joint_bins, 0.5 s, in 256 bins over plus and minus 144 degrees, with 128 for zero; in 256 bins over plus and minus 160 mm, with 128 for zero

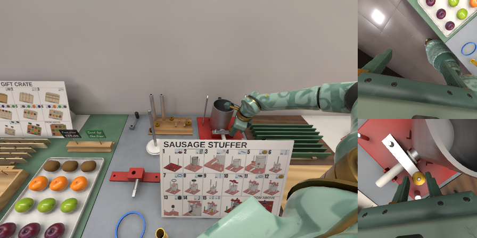R joints 89 79 -120 91 -109 51 -35, 409 -523 72, 21 -1 -98, 59 -80 13, 37. L joints 135 96 -110 124 152 -140 84, 301 442 343, 1 0 -100, 0 -100 0, 110. Torso joints 402. Base. Camera 117 -41 623, 63 -36 -69, -49 -87 0

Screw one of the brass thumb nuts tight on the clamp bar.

126 128 130 128 128 128 172 48 128 128 128 128 128 128 128 255 129 128 128 128
